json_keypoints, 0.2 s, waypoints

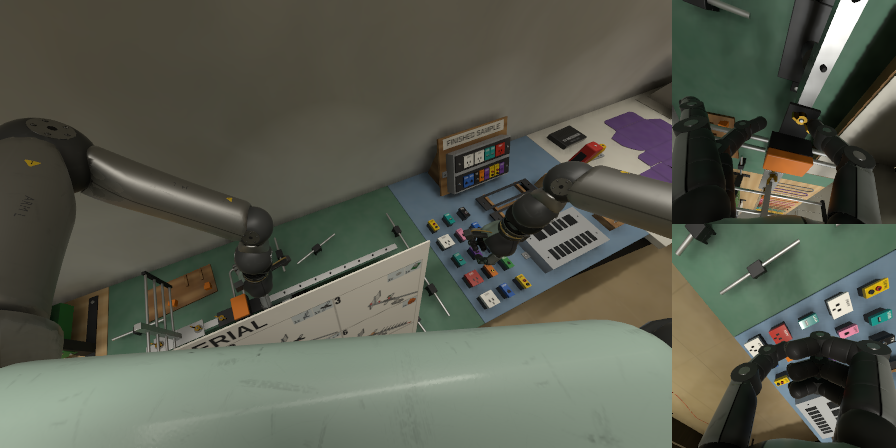R 389 -439 182, 0 1 -100, 100 -7 0, 0, tips 0 0 145, 23 11 108, 0 11 108, -23 11 108. L 339 198 138, -5 21 -98, -86 -50 -7, 47, tips 0 37 146, 23 -93 137, 0 -28 146, -23 -103 129. Base. Camera 122 -10 847, 52 -3 -85, -7 -100 0
{"right": {"points": [389.8, -440.4, 302.4, 379.5, -438.6, 182.4, 399.4, -440.0, 182.4], "thumb": [0.0, 0.0, 144.7], "index": [23.0, 10.6, 108.5], "middle": [0.0, 11.1, 108.5], "ring": [-23.0, 11.0, 108.1]}, "left": {"points": [344.1, 172.0, 254.7, 309.8, 180.6, 135.2, 367.4, 214.4, 139.9], "thumb": [0.0, 36.9, 146.0], "index": [23.0, -93.3, 136.9], "middle": [0.0, -27.8, 146.4], "ring": [-23.0, -102.6, 129.2]}, "base": [0.0, 0.0, 0.000]}

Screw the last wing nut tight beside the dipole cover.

{"right": {"points": [390.0, -438.7, 303.1, 379.7, -437.1, 183.1, 399.7, -438.5, 183.0], "thumb": [0.0, 0.1, 145.1], "index": [23.0, 11.0, 108.7], "middle": [0.0, 11.0, 108.6], "ring": [-23.0, 11.1, 108.0]}, "left": {"points": [352.2, 186.6, 254.6, 322.8, 199.1, 135.5, 371.6, 227.2, 139.9], "thumb": [0.0, 26.9, 144.0], "index": [23.0, -97.8, 133.0], "middle": [0.0, -27.2, 146.3], "ring": [-23.0, -102.0, 129.3]}, "base": [0.0, -0.2, 0.000]}
